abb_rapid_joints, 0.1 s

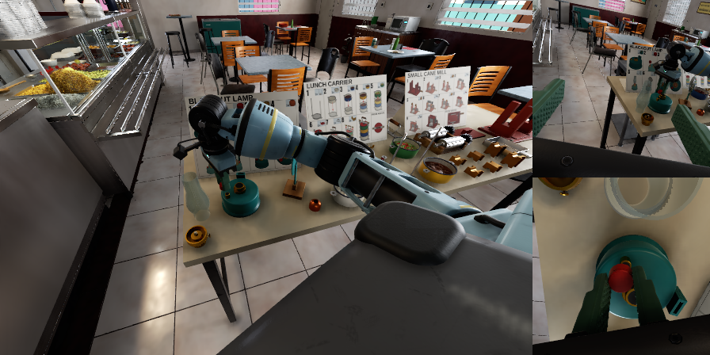R joints 93 29 -62 82 -110 106 -44, 569 -192 970, 0 -1 -100, 100 0 0, 24. L joints 19 39 68 140 -66 80 -12, 302 369 1223, 75 -65 -7, -66 -75 -4, 110. Torso joints 450. Base. Head -36 42. Camera 156 -48 1371, 60 -43 -67, -58 -81 0
T_ROB_R: MoveAbsJ [92.9,28.6,-61.6,81.9,-109.9,106.1,-43.8], vmax, fine, tool0;
T_ROB_R: g_MoveTo 23.6;
T_ROB_L: MoveAbsJ [18.5,39.0,68.0,140.3,-65.7,80.5,-12.1], vmax, fine, tool0;
T_ROB_L: g_MoveTo 110.0;
Set_torso [449.8];
Set_base [0.0,0.0,0.0];
Set_head [-35.8,42.1];

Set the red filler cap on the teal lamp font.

T_ROB_R: MoveAbsJ [93.1,28.6,-64.7,80.6,-109.5,103.2,-44.0], vmax, fine, tool0;
T_ROB_R: g_MoveTo 0.0;
T_ROB_L: MoveAbsJ [18.4,38.7,67.9,140.3,-65.8,80.6,-12.3], vmax, fine, tool0;
Set_torso [451.0];
